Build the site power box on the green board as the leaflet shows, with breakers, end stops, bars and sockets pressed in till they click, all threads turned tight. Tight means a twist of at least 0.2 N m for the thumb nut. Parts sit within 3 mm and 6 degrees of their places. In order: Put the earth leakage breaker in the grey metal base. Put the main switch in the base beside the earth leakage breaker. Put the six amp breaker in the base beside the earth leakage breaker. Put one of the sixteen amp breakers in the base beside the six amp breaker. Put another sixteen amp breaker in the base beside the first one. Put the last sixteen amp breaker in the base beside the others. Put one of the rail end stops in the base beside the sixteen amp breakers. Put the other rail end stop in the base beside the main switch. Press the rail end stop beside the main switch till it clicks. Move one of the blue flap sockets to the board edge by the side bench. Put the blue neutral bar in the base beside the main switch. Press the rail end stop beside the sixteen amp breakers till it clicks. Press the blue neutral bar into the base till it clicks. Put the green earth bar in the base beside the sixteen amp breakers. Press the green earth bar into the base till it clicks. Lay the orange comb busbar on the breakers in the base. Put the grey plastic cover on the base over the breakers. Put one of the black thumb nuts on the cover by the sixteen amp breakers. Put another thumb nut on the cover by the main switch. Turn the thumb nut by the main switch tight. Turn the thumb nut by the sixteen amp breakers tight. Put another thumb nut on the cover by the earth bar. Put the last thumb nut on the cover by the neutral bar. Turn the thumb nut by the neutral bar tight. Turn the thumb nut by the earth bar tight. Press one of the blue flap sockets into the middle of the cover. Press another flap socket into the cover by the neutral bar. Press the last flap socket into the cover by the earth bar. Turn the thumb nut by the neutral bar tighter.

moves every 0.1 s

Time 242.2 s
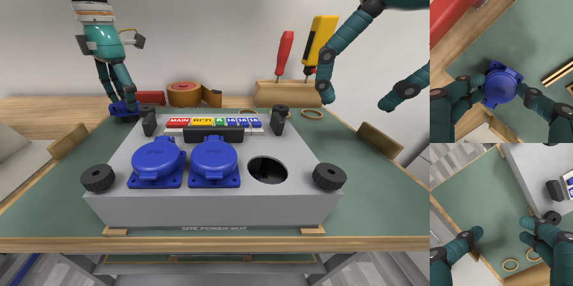C537 R543521306499600502411498546048t500467645i512532647m488532646e609448272 L443540344500600499574500432039t500528645i512471646m488472646e408447288 E500537

L503465498500503500500
L510458490500509500500
L520456482500516500500e498471489
L531461473500525500500e502472490
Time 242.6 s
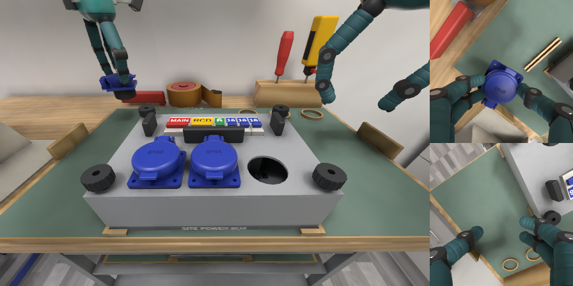C537 R543521306499600502411498546048t500467645i512532647m488532646e609448272 L447523340500600500564500423039t500528645i512471646m488472646e406437284 E500537

L539470465500532500500e505477492
L543482461500535500500
L545492460500537500500
L546499460500538500500
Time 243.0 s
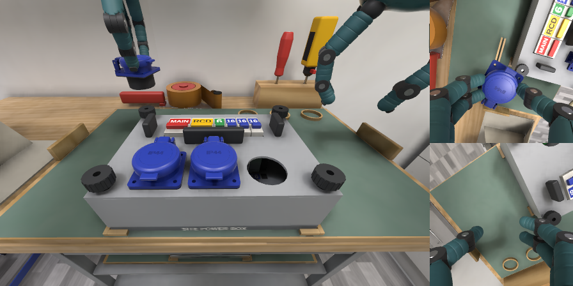C537 R543522306499600502411498546048t500467645i512532647m488532646e609448272 L466514323500600500516500401039t500528645i512471646m488472646e409430282 E500537

L546499460500537500500
L545500459500537500500e525495506
L545500459500537500500e528495506
L545500460500537499500e530498506
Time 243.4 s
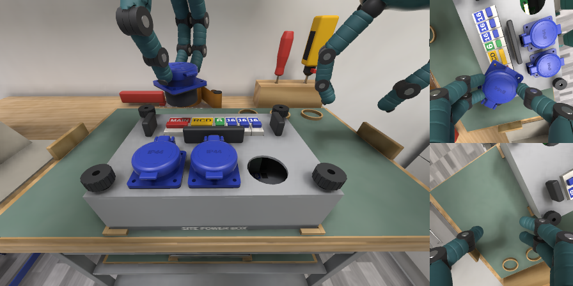C537 R543521306499600502411498546048t500467645i512532647m488532646e609448272 L486514305500600501459501409039t500528645i512471646m488472646e420427284 E500537

L545500461500536499500e532500506
L542501462500534499500e534502506
L538505466500531500500e533506506
L528511475500523499500e527508505
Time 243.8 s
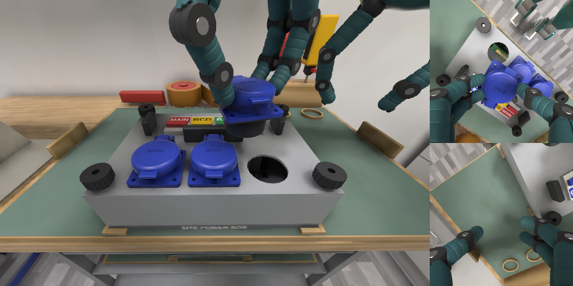C537 R543521306499600502411498546048t500467645i512532647m488532646e609448272 L505515289501600501419501441039t500528645i512471646m488472646e435428287 E500537

L518518484500515499500e520510504
L508520492499507500500e512511505
L503513498
L500508500
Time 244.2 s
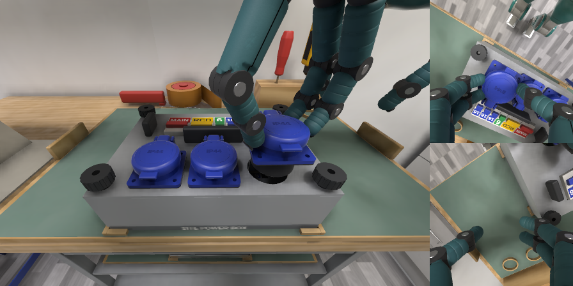C537 R543521306499600502411498546048t500467645i512532647m488532646e609448272 L510522285501600500412501453039t500528645i512471646m488472646e441432289 E500537

hold
hold
hold
L500501501501500500500
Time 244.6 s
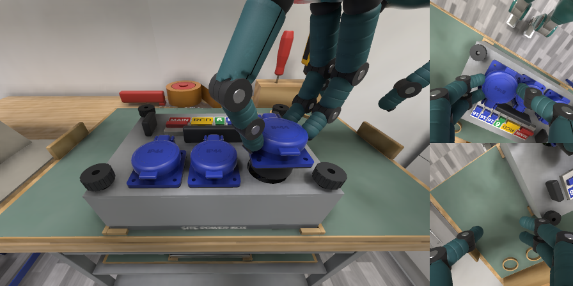C537 R543521306499600502411498546048t500467645i512532647m488532646e609448272 L510522285502600501412502453039t500528645i512471646m488472646e441432289 E500537

L500501502
L500501502501499501500
L500502501501499501500
L500505500
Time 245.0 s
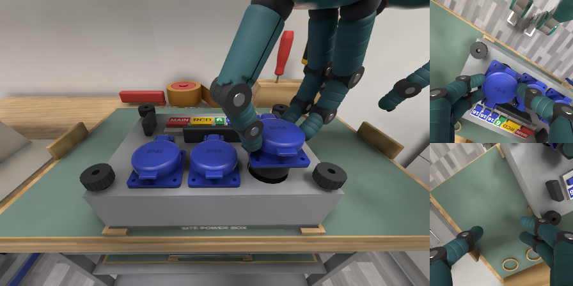C537 R543521306499600502411498546048t500467645i512532647m488532646e609448272 L510523285501600502412502452039t500528645i512471646m488472646e442432289 E500537

L500509500
L500510500
L500510500
L500510500
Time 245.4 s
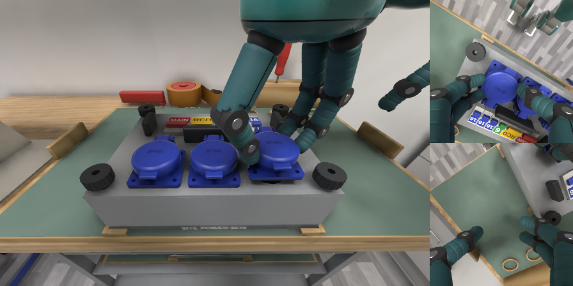C537 R543521306499600502411498546048t500467645i512532647m488532646e609448272 L510528285501600502412502452039t500528645i512471646m488472646e443435290 E500537

L500511500
L500510500
L500508500
L500510500
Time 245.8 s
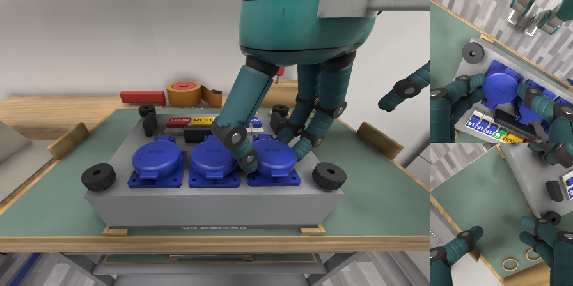C537 R543521306499600502411498546048t500467645i512532647m488532646e609448273 L510530286501600503412502452039t500528645i512472646m488472646e444437290 E500537

L500512500500500500500
hold
hold
L499506500
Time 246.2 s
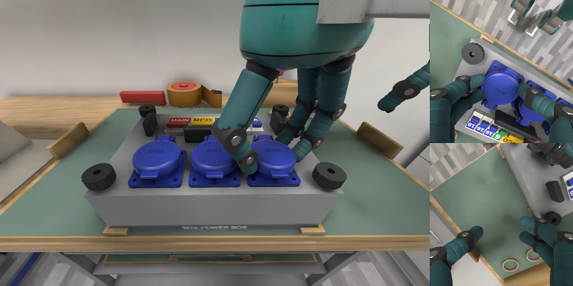C537 R543521306499600502411498546048t500467645i512532647m488532646e609448273 L510531286501600503412502452039t500528644i512472645m488472646e444437291 E500537

L499502500
L500499500
L500496500
L500496500
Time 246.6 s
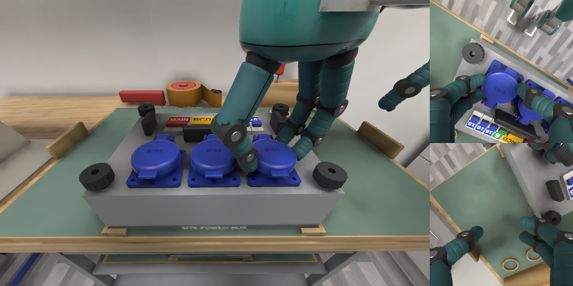C537 R543521306499600502411498546048t500467645i512532647m488532646e609448272 L510530285500600502412501452039t500528645i512472646m488472646e444436290 E500537

hold
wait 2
L500499501t500486496i500511498m500512497
L500501501t500495499i500504499m500504499
Lt500501500i500499500m500499500
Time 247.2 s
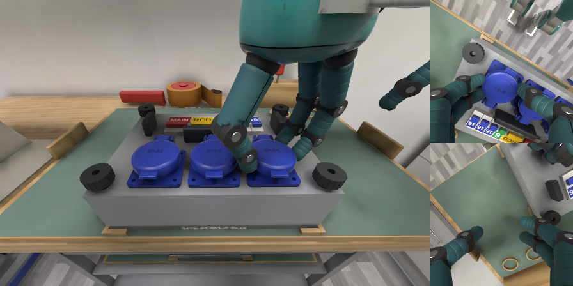C537 R543521306499600502411498546048t500467645i512532647m488532646e609448272 L510530286501600503412502452040t500528645i512471646m488472646e444437290 E500537

L500500501t500502500i500498500m500498500
L500495500t500503500i500497500m500497500
L499488500m500497500e498490496
L495478500i500499500m500498500
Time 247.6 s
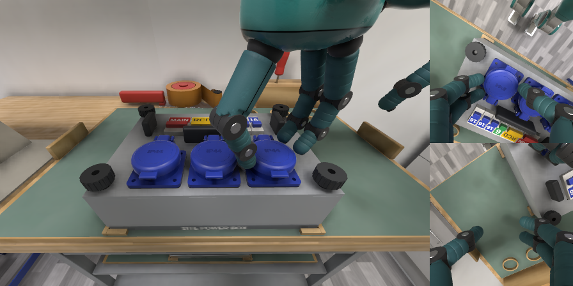C537 R543521306499600502411498546048t500467645i512532647m488532646e609448272 L510527286501600503412502452046t500532645i512469646m488469646e443435289 E500537

L489470500t500501500
L476471502t500501500i500499500m500499500
L463477504t500502500
L451486505e451489489
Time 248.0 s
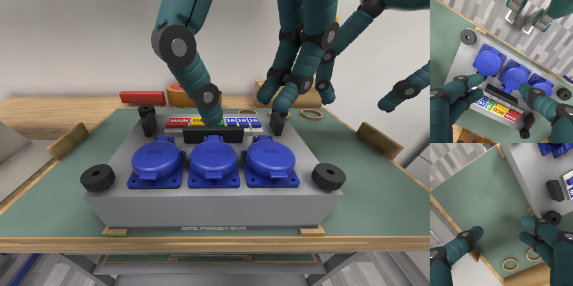C537 R543521306499600502411498546048t500467645i512532647m488532646e609448272 L500515287501600503412502452048t500533645i512468646m488468646e430428286 E500537

L443494506e445492485
L440499506
L441500506
L446501505
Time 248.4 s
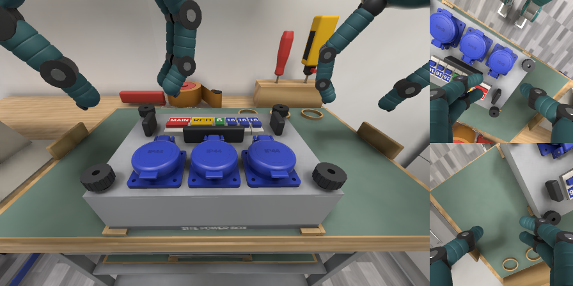C537 R543521306499600502411498546048t500467645i512532647m488532646e609448272 L474514289501600503412502452049t500534645i512468646m488467646e405427278 E500537

L453500505e458504476
L466500503
L479500502
L491501501
